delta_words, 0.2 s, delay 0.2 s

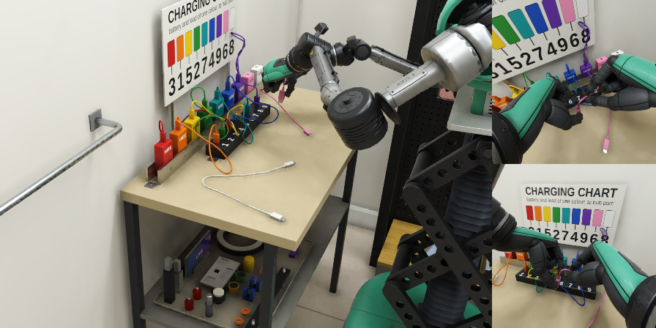R 130 591 1511, -62 68 -39, -77 -47 43, 0, tips 15 39 125, 17 51 125, 7 45 63, -10 43 56, -22 42 51. L 116 615 1477, 13 92 37, 90 4 -43, 14, tips 14 -26 125, 16 -68 125, 7 -43 74, -10 -40 66, -22 -39 60. Base. Camera 744, 2 50 87, 100 -4 0

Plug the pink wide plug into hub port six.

R right 0 open 1t501515495i502487495m500500500r500500500l500500500 L right 3 down 1 tipnear 9 cw 1 tipleft 7 close 1t500500500i500500500m500500500r500500500l500500500 B500500500
